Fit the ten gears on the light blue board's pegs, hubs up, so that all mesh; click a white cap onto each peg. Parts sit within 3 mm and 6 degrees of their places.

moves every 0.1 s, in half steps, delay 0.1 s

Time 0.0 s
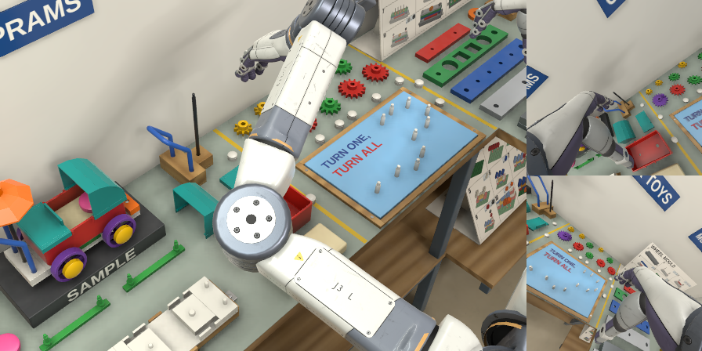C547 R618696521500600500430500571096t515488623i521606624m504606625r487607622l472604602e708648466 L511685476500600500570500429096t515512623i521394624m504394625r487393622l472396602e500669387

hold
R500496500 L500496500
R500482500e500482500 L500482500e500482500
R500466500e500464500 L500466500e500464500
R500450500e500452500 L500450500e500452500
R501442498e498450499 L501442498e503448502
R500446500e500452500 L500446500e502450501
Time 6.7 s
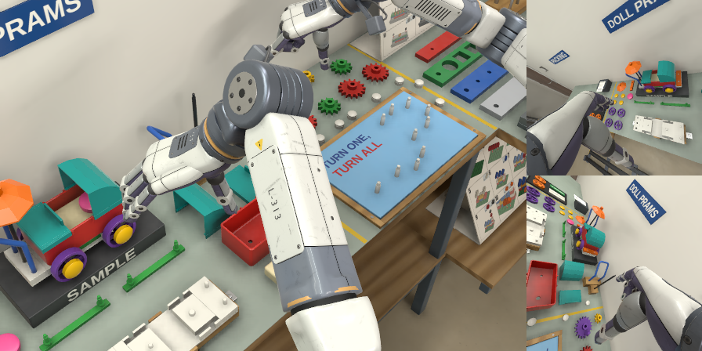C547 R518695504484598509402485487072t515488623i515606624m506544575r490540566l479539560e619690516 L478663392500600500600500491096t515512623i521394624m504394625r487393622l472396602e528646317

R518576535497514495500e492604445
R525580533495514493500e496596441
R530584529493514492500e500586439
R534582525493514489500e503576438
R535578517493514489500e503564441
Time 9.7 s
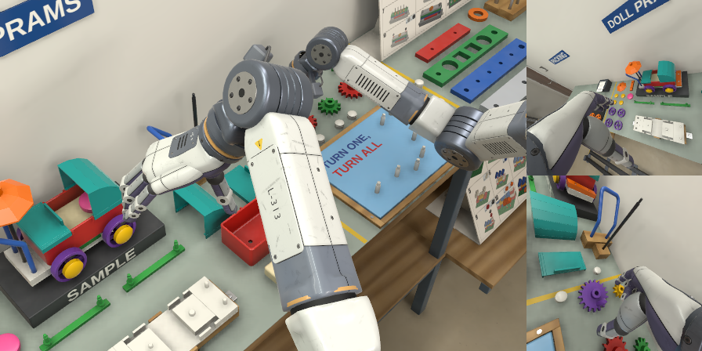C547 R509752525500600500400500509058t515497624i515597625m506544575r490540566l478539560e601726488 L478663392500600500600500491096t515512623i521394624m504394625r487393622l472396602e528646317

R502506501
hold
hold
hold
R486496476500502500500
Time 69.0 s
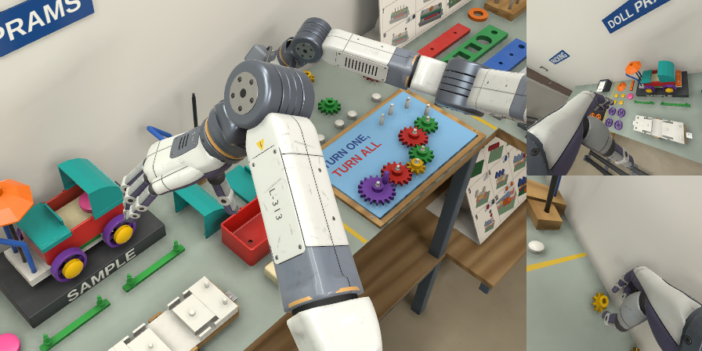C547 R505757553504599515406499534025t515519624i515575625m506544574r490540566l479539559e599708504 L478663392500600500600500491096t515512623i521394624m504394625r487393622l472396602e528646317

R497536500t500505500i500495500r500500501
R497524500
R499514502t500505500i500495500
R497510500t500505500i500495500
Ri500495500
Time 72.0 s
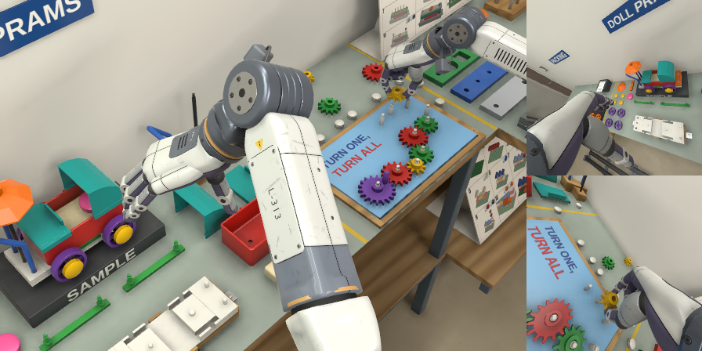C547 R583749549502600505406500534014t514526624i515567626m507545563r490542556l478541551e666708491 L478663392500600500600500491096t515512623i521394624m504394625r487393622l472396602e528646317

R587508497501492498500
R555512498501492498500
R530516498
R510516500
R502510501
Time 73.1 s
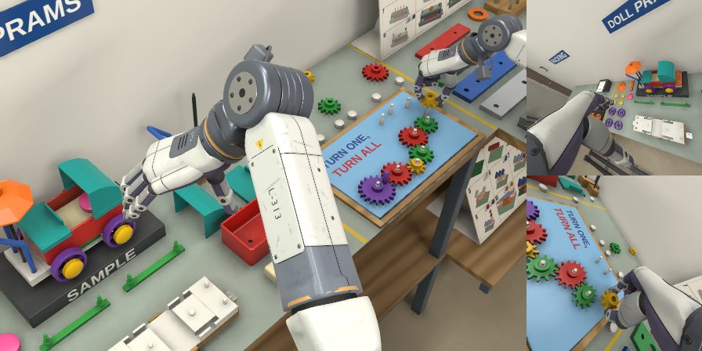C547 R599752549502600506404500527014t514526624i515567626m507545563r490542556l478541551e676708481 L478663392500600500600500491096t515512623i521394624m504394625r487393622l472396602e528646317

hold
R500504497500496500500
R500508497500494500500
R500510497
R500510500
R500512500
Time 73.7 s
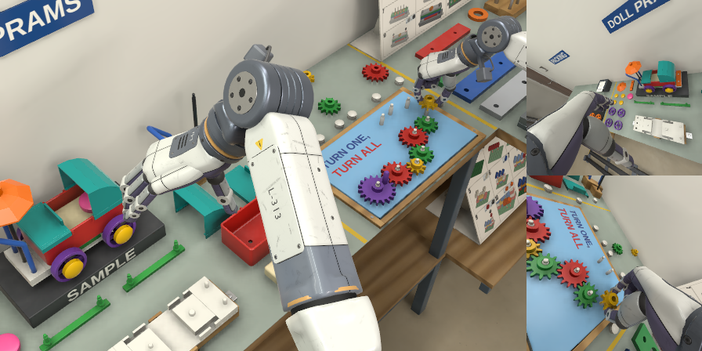C547 R599754548502600506403500525014t514526624i515567626m507545563r490542556l478541551e676708481 L478663392500600500600500491096t515512623i521394624m504394625r487393622l472396602e528646317

R502512501
R502512501
R500512500
R500512500
R500512500
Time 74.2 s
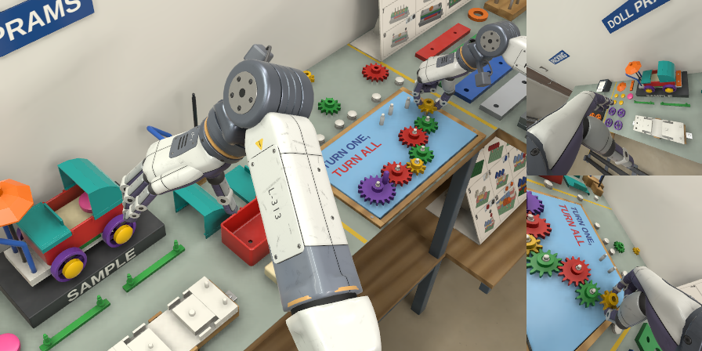C547 R599757548502600507403500525014t514526624i515567626m507545563r490542556l478541551e675709481 L478663392500600500600500491096t515512623i521394624m504394625r487393622l472396602e528646317

R500512500
R498512499
R500510500
R500510500
R500512500
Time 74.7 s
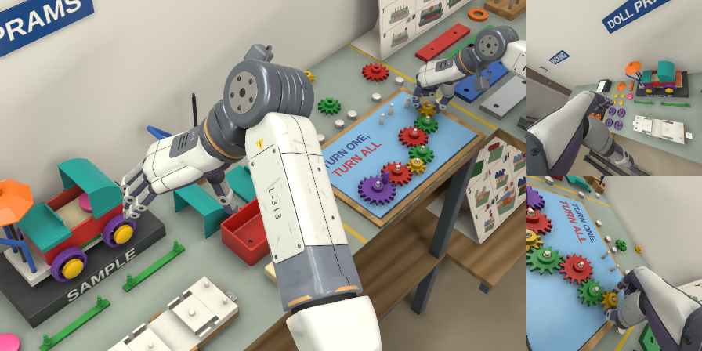C547 R599760548502600506403500525014t514526624i515567626m507545563r490542556l478541551e675710480 L478663392500600500600500491096t515512623i521394624m504394625r487393622l472396602e528646317

R498510499
hold
hold
hold
R499500502t501508498i501493498
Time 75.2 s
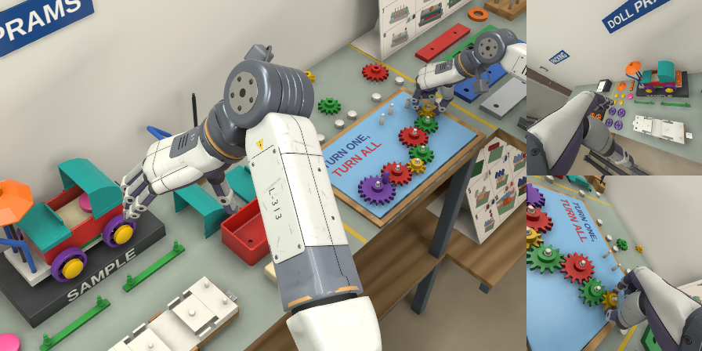C547 R599761548502600507403500525014t514526624i515566625m507545563r490542556l478541551e675711480 L478663392500600500600500491096t515512623i521394624m504394625r487393622l472396602e528646317

Rt500503499i500498499
Rt500499500i500501500
R500498500t500497500i500503500
R500486500t500496500i500506500
R500472500t501495500i500508500m500499505r500500503l500500503
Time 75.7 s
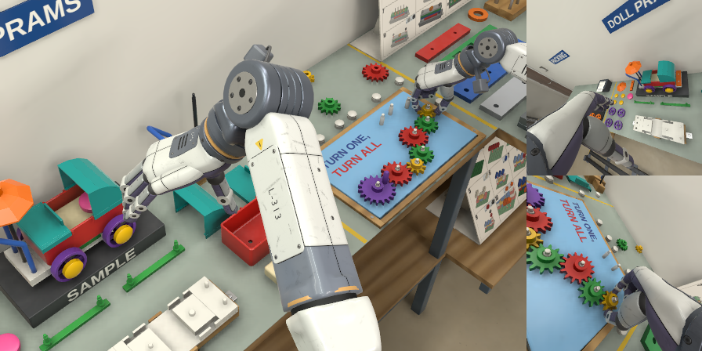C547 R599761548502600506403500525019t513523624i515569625m507545563r490542556l478541551e675711480 L478663392500600500600500491096t515512623i521394624m504394625r487393622l472396602e528646317

R499452502500504500500t501497500m500498507r500499504l500499503
R495438509498512499500t501495500i500506500m500499509r500498507l501498506
R478442534497518500500t501487500i500513500r500500504l500499503
R460456560496522502500m500501504r500501503l500500503
R448478581498526503500r500500502l500500502
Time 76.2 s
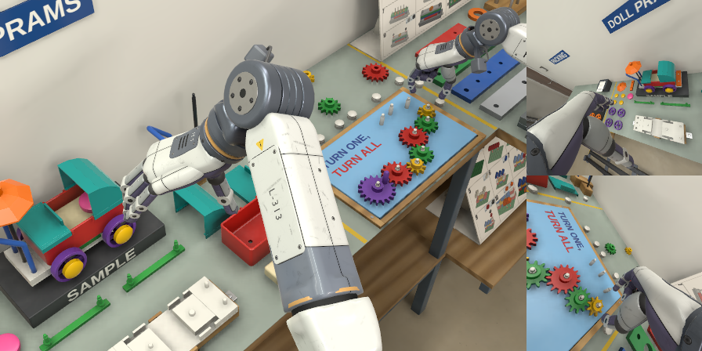C547 R596749552502600505406500533036t515512624i515583625m507543572r490541563l478540557e675707483 L478663392500600500600500491096t515512623i521394624m504394625r487393622l472396602e528646317

R442492589499526502500r500500502
R440500591499526502500
R442500589499526502500r500499501l501500501
R442502589499526502500r500499501
R443508588499526502500
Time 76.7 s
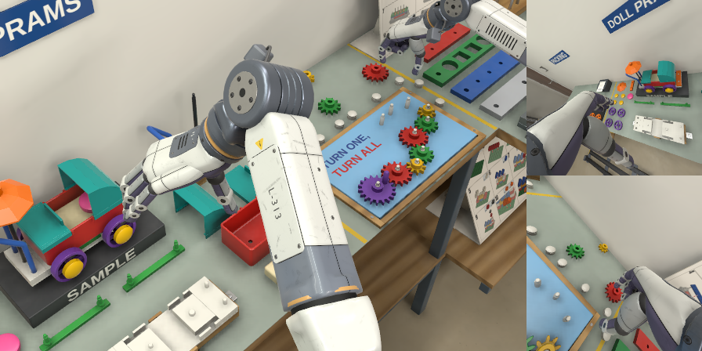C547 R582747574501600502415500553044t515506624i515587625m507544574r490541565l478540559e659704499 L478663392500600500600500491096t515512623i521394624m504394625r487393622l472396602e528646317

R454526571499526502500
R470546550499524502500r500500501e449490526
R484548526499520502500
R494536511499516502500
R499522502
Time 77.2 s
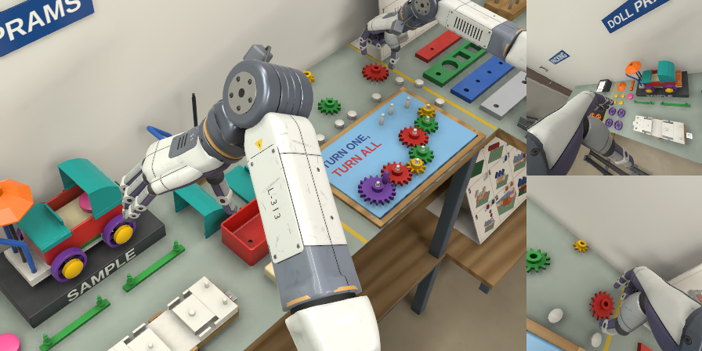C547 R573754587500600499427501568044t515506624i515587625m507544574r490541566l479540559e643701508 L478663392500600500600500491096t515512623i521394624m504394625r487393622l472396602e528646317

R500512500
hold
R500502500
R501502498
hold
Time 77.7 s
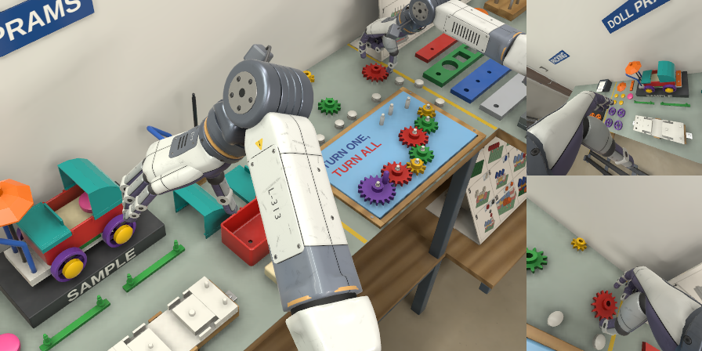C547 R573757587500600500429501570044t515506624i515587625m507544574r490541566l479540559e642702508 L478663392500600500600500491096t515512623i521394624m504394625r487393622l472396602e528646317

hold
hold
R500518500
R502534501
R502540501502502501500
R500532500t500505500i500494500
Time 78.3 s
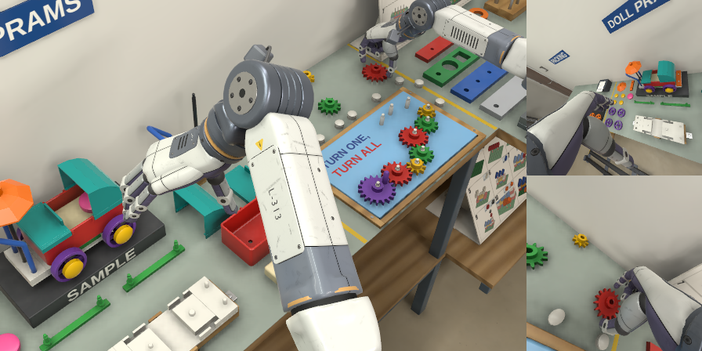C547 R574761587500600500429501570044t515506624i515587625m507544574r490541566l479540559e642703507 L478663392500600500600500491096t515512623i521394624m504394625r487393622l472396602e528646317

R500520500
R500512500t500505500i500494500
Rt500500501i500495500
Ri500495500
Rt500503500i500498500
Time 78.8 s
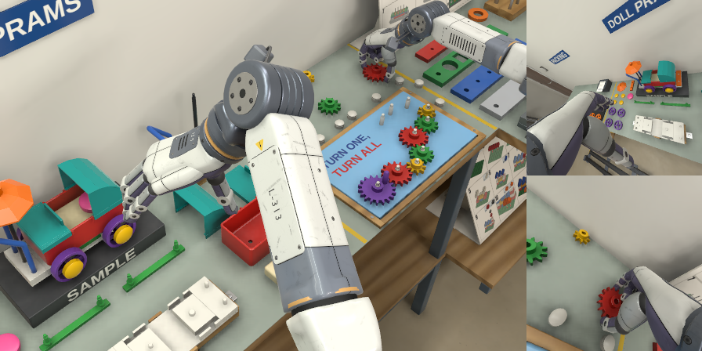C547 R573764587500600500429499571037t515510625i515581625m507544574r490541566l479540559e641705506 L478663392500600500600500491096t515512623i521394624m504394625r487393622l472396602e528646317

R502504501t501508499i501494500m500500499r500500498l500500499
R503494500t501513499i501490499m500500497r500500497l500500497
R501480498r500500497
R502460494500508500500t500512499i501487499m500500497r500500497l501501498
R505446484500520500500t500512499m500500497r500500497l501501498
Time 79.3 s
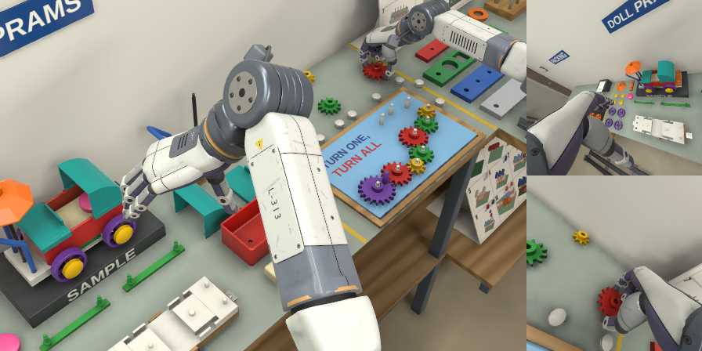C547 R574762587500600500430500571034t515512624i515580625m507544571r490540563l478540557e641704506 L478663392500600500600500491096t515512623i521394624m504394625r487393622l472396602e528646317

R514440463500532500500m500500497l501501498
R524444445500538500500t501513499m500500497r500500497l500500498
R530458430498540499500
R534474422498542499500m500500497r500501497l500500498
R535488418498542499500
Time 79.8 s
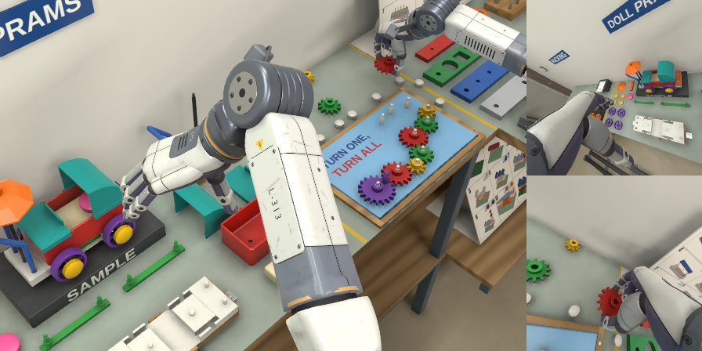C547 R579749575500600500452500588034t515512625i515579626m507544567r490540559l479541554e653705502 L478663392500600500600500491096t515512623i521394624m504394625r487393622l472396602e528646317

R533496417500544500500i501487498m500500497r500501498l500501498
R531502420500542500500
R529508426498540499500
R520514449498534499500m500501499r500501499e507522475
R510520472498526499500e498514486
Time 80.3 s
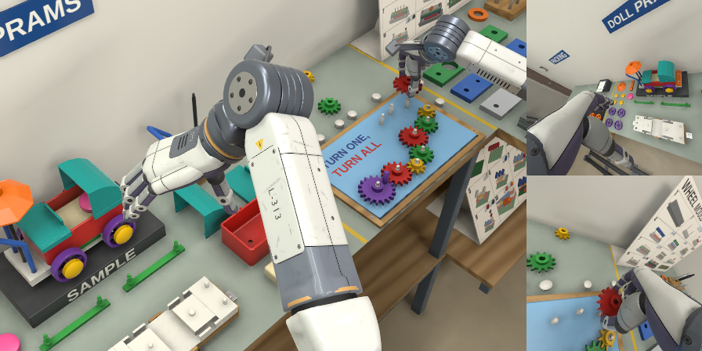C547 R587749556500600501486499599034t515512625i515579625m507544563r490542557l478542551e661714490 L478663392500600500600500491096t515512623i521394624m504394625r487393622l472396602e528646317

R503518490498514499500
R500512497
hold
hold
hold
R498502499500500497500
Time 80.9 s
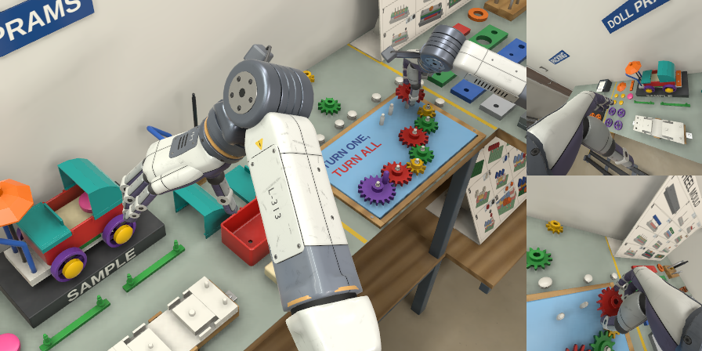C547 R587752554500600500495500600034t515512625i515579625m507545563r490542556l478542551e661716488 L478663392500600500600500491096t515512623i521394624m504394625r487393622l472396602e528646317

R498506499502498491500
R497508500503498490500
R499510502
R500510500
R501512498
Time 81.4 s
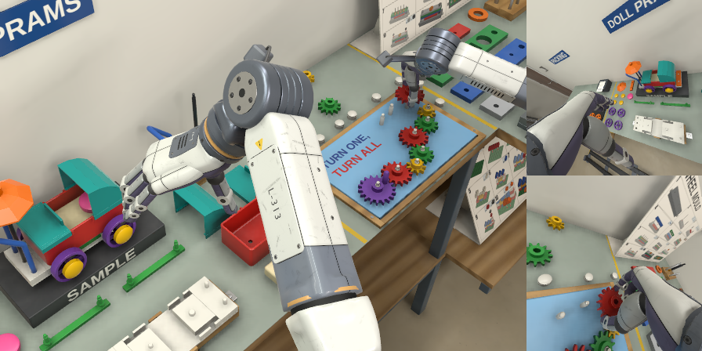C547 R587753554506600502494499600034t515512625i515579625m507545563r490542556l478542551e660715489 L478663392500600500600500491096t515512623i521394624m504394625r487393622l472396602e528646317

R500512500
R500512500
R500510500
R500510500
R500512500
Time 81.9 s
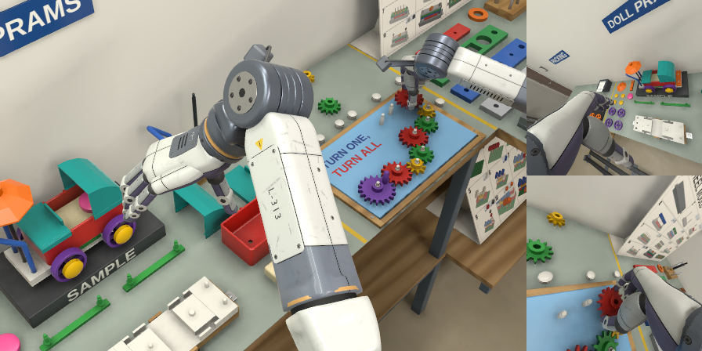C547 R587756554505600502494499600034t515512625i515579625m507545563r490542556l478542551e660716488 L478663392500600500600500491096t515512623i521394624m504394625r487393622l472396602e528646317

R500512500
R500512500
R500510500
R500512500
R500510500
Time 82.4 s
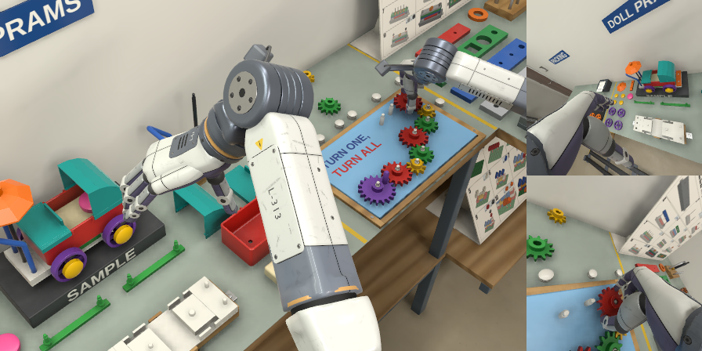C547 R587759554505600502494499600034t515512625i515578625m507545563r490542556l478542551e659717488 L478663392500600500600500491096t515512623i521394624m504394625r487393622l472396602e528646317

R500512500
R500510500
R500510500
hold
hold
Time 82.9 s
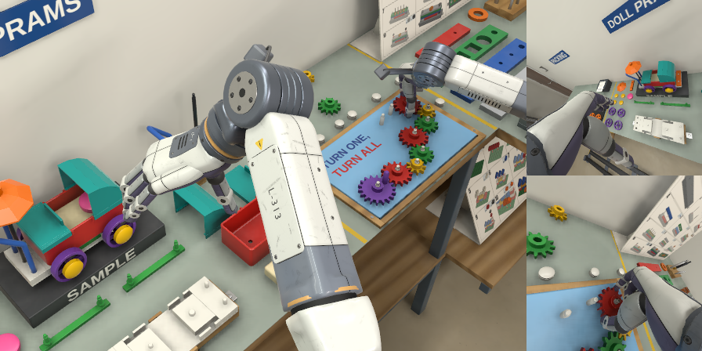C547 R587761554505600502494499600034t515512625i515578625m507545563r490542556l478542551e659718487 L478663392500600500600500491096t515512623i521394624m504394625r487393622l472396602e528646317

R500500500
hold
hold
hold
hold
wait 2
